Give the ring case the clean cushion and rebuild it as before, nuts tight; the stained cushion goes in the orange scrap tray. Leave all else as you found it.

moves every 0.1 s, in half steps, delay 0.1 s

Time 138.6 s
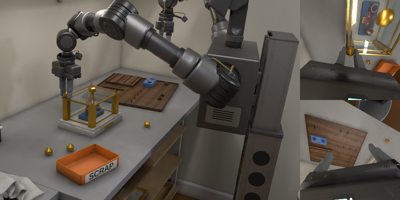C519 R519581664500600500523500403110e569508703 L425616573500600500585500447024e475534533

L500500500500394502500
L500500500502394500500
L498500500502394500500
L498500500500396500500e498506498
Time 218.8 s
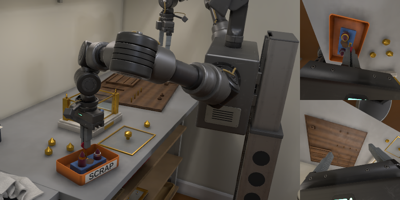C519 R519581664500600500523500403110e570509703 L457627501500600500423500564003e492541454

L499430508
L497430523500498500500
L493438539500496500500e497454537
L491452558500496500500
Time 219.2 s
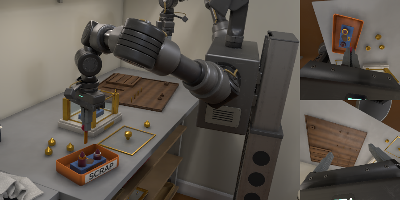C519 R519581664500600500523500403110e570508703 L456613506500600500422500563003e494532458

L489462572500494500500
L488470580500494500500
L485472589500492500500e478456582
L483470601500490500500e480452595
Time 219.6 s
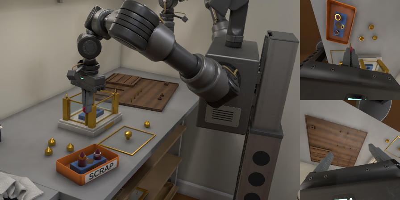C519 R519581664500600500523500403110e570508703 L454606520500600500420500560003e490527468

L483466613500490500500e477462602
L483468615502492500500e477476602
L481476615502492500500
L481486617500490500500
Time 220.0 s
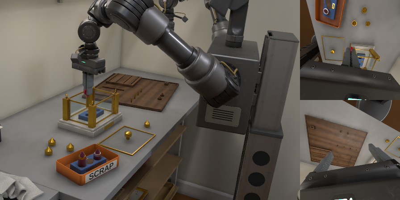C519 R519581664500600500523500403110e570508703 L450599547500600500415500553003e484518496

L483492617500490500500
L482498611502490502500
L484500597502492502500
L486502580500494500500
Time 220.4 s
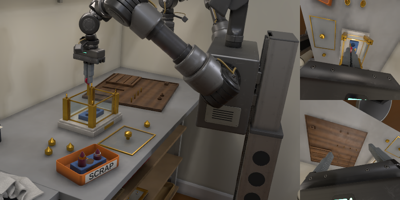C519 R519581664500600500523500403110e570508703 L446598572500600500412500547003e481519519

L489508572500494500500e502510578
L489514568500494502500
L491532554500496502500
L494558531502498500500
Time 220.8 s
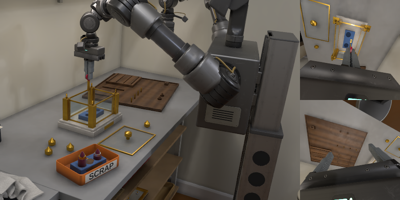C519 R519581664500600500523500403110e570508703 L445600585500600500410500543003e482522532

L498576512
L498578502
L500568498
L502550500
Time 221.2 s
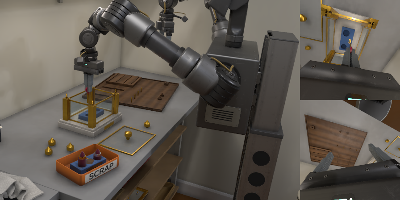C519 R519581664500600500523500403110e570508703 L444616588501600500410500543003e476531535

L502530502
hold
hold
hold
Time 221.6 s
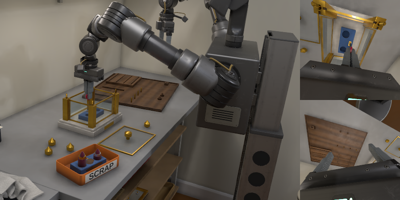C519 R519581664500600500523500403110e570508703 L444622588500600500410500543003e474535534

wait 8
L500502500
L502506498500498500500
L502510498
L500512500
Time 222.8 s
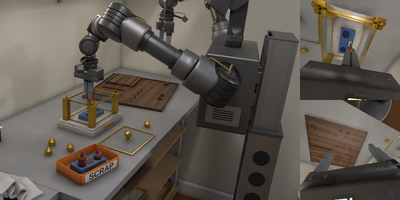C519 R519581664500600500523500403110e570508703 L444623587500600500409500542003e473536534

L500510500
L500510500
L500510500
L500510500
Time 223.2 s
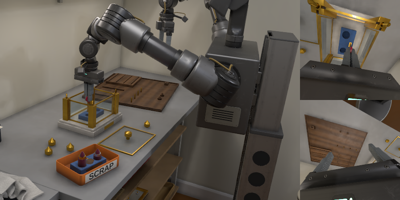C519 R519581664500600500523500403110e570508703 L444625588500600500409500542003e473537534

L500510500
L500512500
L500508500
hold
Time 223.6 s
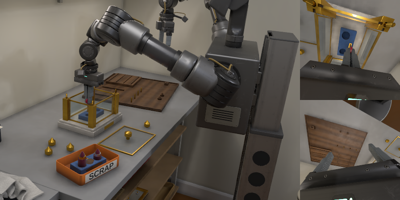C519 R519581664500600500523500403110e570508703 L444627588500600500409500542003e472539534

L500500500
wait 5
L500500500500500500535
hold
hold
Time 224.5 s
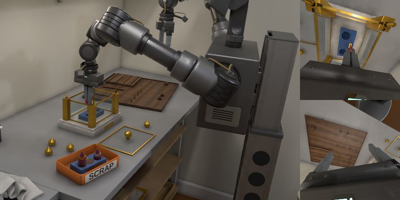C519 R519581664500600500523500403110e570508703 L444627588500600500409500542003e472539534

hold
hold
hold
L500490498
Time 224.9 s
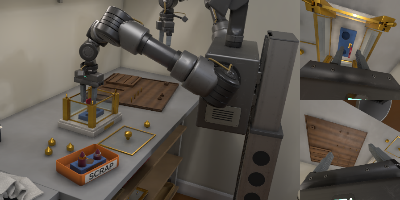C519 R519581664500600500523500403110e570508703 L444627588500600500409500542038e472539534

L500468498
L500444498
L503432492498498500500
L505436479498492500500
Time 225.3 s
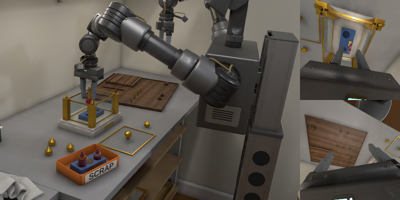C519 R519581664500600500523500403110e570508703 L444619587500600500409500542038e474535534

L506458457500482500500
L506478437500476500500e501478433
L506492427500472500500e505476431
L510496422500470500500e506480425
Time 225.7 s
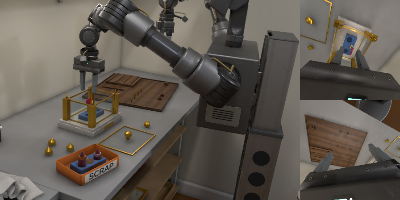C519 R519581664500600500523500403110e570508703 L445611575500600500403500526038e476527522

L515498411500466500500e504492411
L513498401500462500500e505500402
L512500393500458498500e509504398
L512502393500458498500e513506399
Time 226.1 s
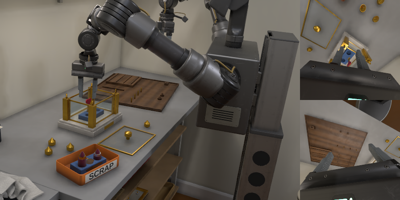C519 R519581664500600499523500403110e570508703 L448610554500600500400500498038e477527501

L514506393500458500500e519508403
L514510395500458500500e526508406
L514514393500458500500e533504413
L514518393500460498500e535508417
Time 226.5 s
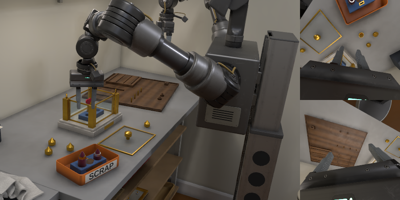C519 R519581664500600499523500403110e570508703 L450612534500600501404500470038e481528484

L514522395500460498500
L513522397498460500500
L512524395498458500500
L513522401500462500500
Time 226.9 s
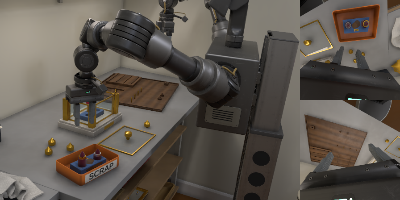C519 R519581664500600500523500403110e570508703 L453617511500600500418500443038e488532465

L511518416500468500500e537526441
L509514432498474500500e531516458
L506510451498480500500
L504506469500488500500
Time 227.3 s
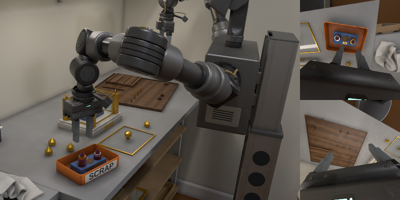C519 R519581664500600500523500403110e570508703 L455621494500600500433500425038e496538451

L502504486500494498500
hold
hold
L500498502
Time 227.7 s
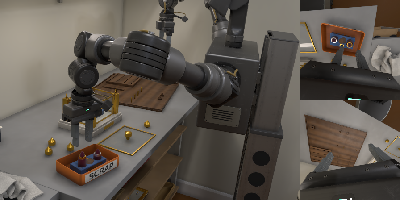C519 R519581664500600500523500403110e570508703 L456622491501600500437501423038e498540449

hold
hold
hold
L500526502
L501552504500500502500
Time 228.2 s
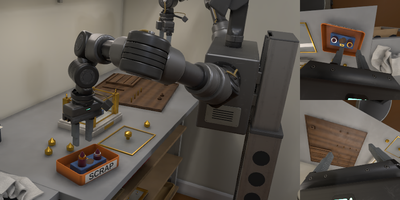C519 R519581664500600500523500403110e570508703 L456622491500600500436500423038e497541449

L500564502
L500562500
L500554500
L500538500
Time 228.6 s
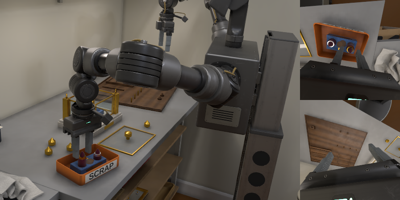C519 R519581664500600500523500403110e570508703 L456635491500600500436500423038e494548448

L500520502
hold
L502500500
hold
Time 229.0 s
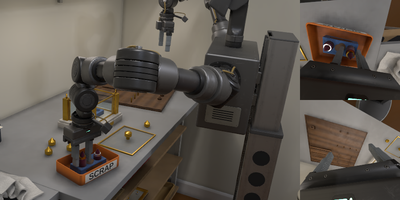C519 R519581664500600500523500403110e570508703 L456639492500600500436500423038e493549448

hold
hold
L500500500500500500484
hold
hold
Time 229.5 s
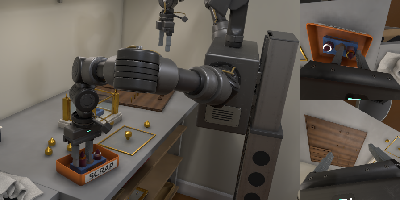C519 R519581664500600500523500403110e570508703 L456639492500600500436500423032e494549448

L500500500500500500494
L500492500e501490504
L500476500e504482503
L500456502e508476503
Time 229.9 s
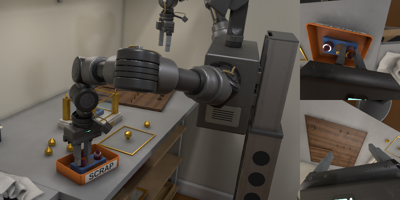C519 R519581664500600500523500403110e570508703 L456639491500600500436500423025e494549448

L500438500
L499428508
L497428525500498498500
L496440543498496498500
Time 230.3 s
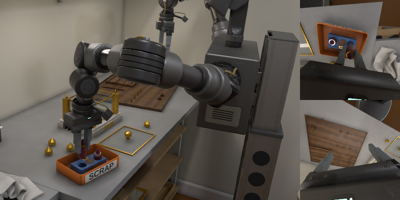C519 R519581664500600500523500403110e570508703 L456627492499600501436500423025e496543449

L492454562498494500500
L490466576500494500500e473462556
L491474582502494500500e470466562
L488476592502492500500e467468569
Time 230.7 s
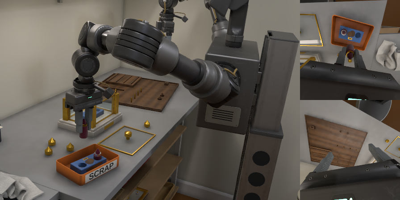C519 R519581664500600500523500403110e570508703 L454616505500600499439499420025e492534458

L488474605500492500500e463470584
L487472615500490500500e464470594
L485470619500490500500e467472599
L485472619502490500500e471478603
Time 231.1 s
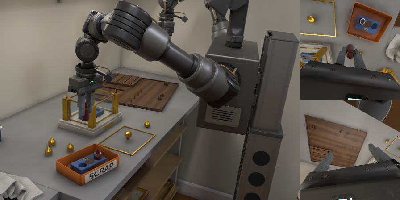C519 R519581664500600500523500403110e570508703 L452610527500600499445499417025e485527476

L485478619502490500500e475484604
L485484615502492500500
L486492609500492502500
L487500599500492502500
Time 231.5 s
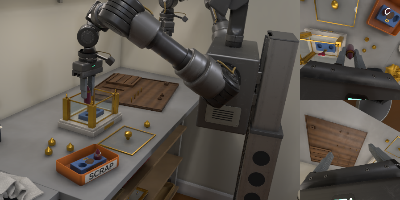C519 R519581664500600500523500403110e570508703 L448605555500600500452500413025e478524505

L489504586500492500500
L491510572502494500500
L492520564502494502500e496512561
L494540545
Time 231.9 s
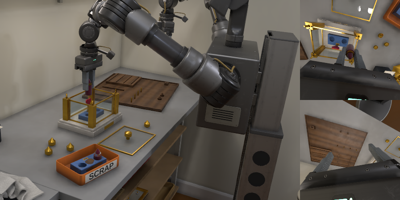C519 R519581664500600500523500403110e570508703 L446607573500600500456500410025e477526521

L497560523
L499570504
L498570498
L500560498
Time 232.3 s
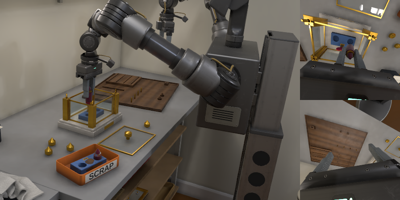C519 R519581664500600500523500403110e570508703 L446618578500600500458500409025e473533524

L502546500
L502530500
L500514500
hold
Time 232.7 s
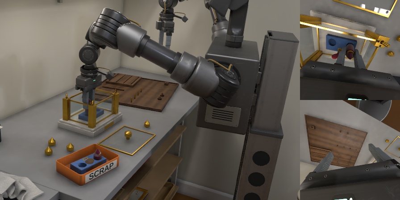C519 R519581664500600500523500403110e570508703 L446628578500600500457500410025e470539524

hold
hold
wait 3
L500500500
L500504500
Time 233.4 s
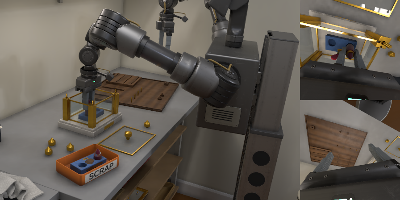C519 R519581664500600500523500403110e570508703 L446629578500600500457500410025e470540524

L500510500
L500510500
L500510500
L502510500
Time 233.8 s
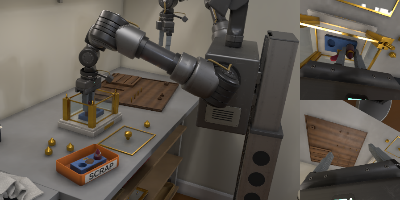C519 R519581664500600500523500403110e570508703 L445631578500600500457500410025e469541524

L502510500
L500510500
L500510500
L500510500e501500504
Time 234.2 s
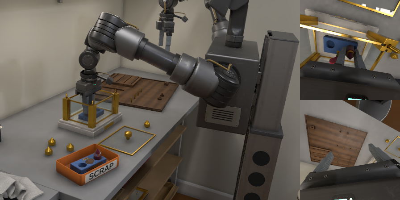C519 R519581664500600500523500403110e570508703 L446633578500600500457500410025e469543524

L500506500
hold
hold
hold
L500500498500500498513
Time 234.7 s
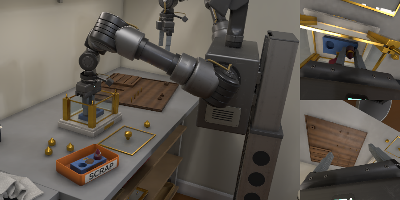C519 R519581664500600500523500403110e570508703 L446634578500600500457500410025e469542525

hold
hold
hold
L502494500
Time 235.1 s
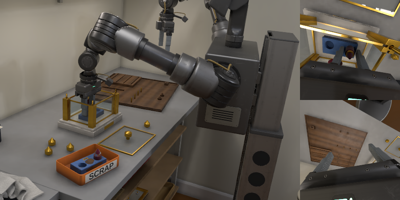C519 R519581664500600500523500403110e570508703 L446634578500600500457500410038e469543525

L502470500
L500446500
L500432500
L502428498
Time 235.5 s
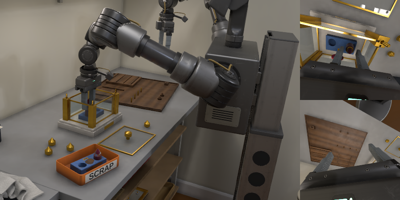C519 R519581664500600500523500403110e570508703 L446626578500600500457500410038e470539524

L504430483
L509438464500502500500e522454467
L517458443500506500500
L523478426500506500500
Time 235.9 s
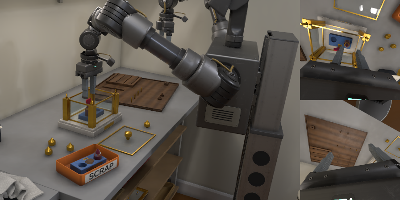C519 R519581664500600499523500403110e570509703 L448612571500600500455500410038e475528516

L523492414500506500500
L524498406500508500500
L529502395498510500500e521494398
L533504385498510498500e528498391
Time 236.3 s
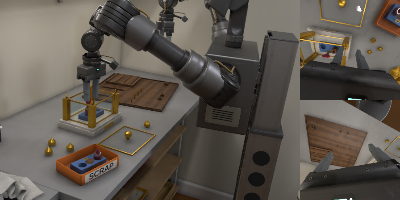C519 R519581664500600499523499403110e570508703 L453611551499600500450500413038e478527495

L535512380500510498500e532510387
L535522382500510500500e536520388
L533530383500512500500e540528392
L532532387498510498500e541534398
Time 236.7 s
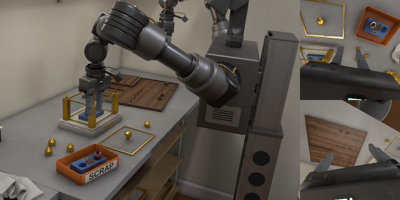C519 R519581664500600500523500403110e570508703 L459614528499600500444500417038e484529477

L529530399498508498500e541534412
L525526416498508500500
L518518439500506500500
L511510460
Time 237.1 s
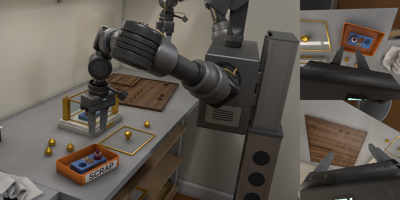C519 R519581664500600500523500403110e570508703 L465620506500600501439500421038e494538454

L506506481
hold
hold
hold
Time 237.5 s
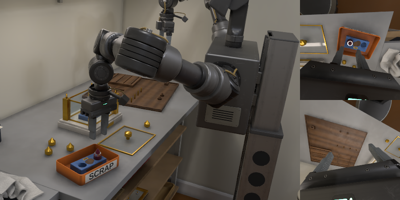C519 R519581664500600500523500403110e570508703 L466621504500600500439500421038e495539452

hold
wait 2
L500504500
L500526498
L500552498500502500500
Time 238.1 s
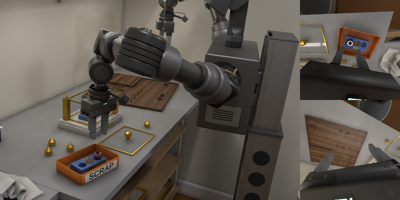C519 R519581664500600500523500403110e570508703 L466622504500600500439500421038e495539452

L500566498
L500568498e484530500
L502558500
L502542502
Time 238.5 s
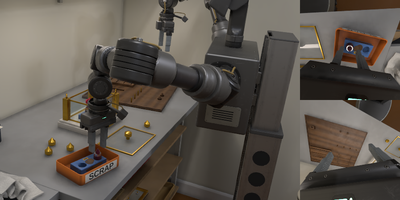C519 R519581664500600500523500403110e570508703 L466636503500600500438500422038e491547452

L500522502
L500506500
hold
hold
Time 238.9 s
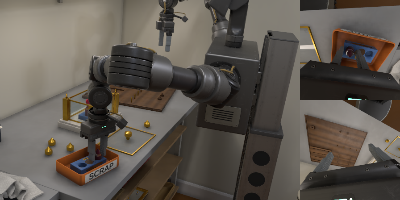C519 R519581664500600500523500403110e570508703 L466640504500600500438500422038e490549452

hold
L500500500500500500484
hold
hold
hold
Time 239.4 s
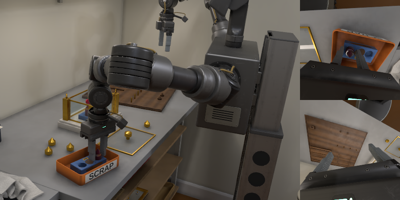C519 R519581664500600500523500403110e570508703 L466640504500600500438500422029e490549452

hold
L500500500500500500495
L500496500
L500484500
L500470500
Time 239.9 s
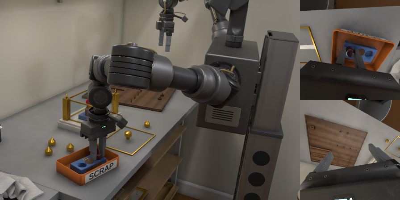C519 R519581664500600500523500403110e570508703 L466640504500600500438500422025e490549452

L500452500
L500438502
L500430512500498500500e513456510
L497432525
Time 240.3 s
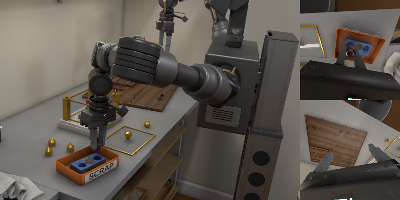C519 R519581664500600500523500403110e570508703 L466629504500600500438500421025e493544452

L494444545498496500500
L490456562
L489468570500496498500
L488472574502494498500
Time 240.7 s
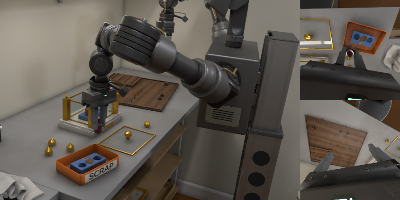C519 R519581664500600500523500403110e570508703 L464617515500600499440499420025e491534460

L485470589502492500500e472464576
L483468601500492500500
L482468609500492500500
L482472611500492500500
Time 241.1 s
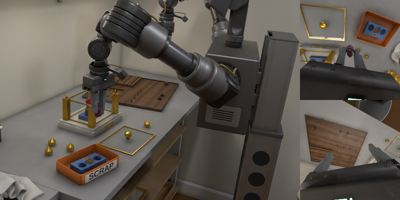C519 R519581664500600500523500403110e570508703 L461610538501600499446500416025e483526482

L482478611500492502500e479480604
L483486613502492502500e482486607
L483494613502492500500e484496605
L482498611502492500500e486502607
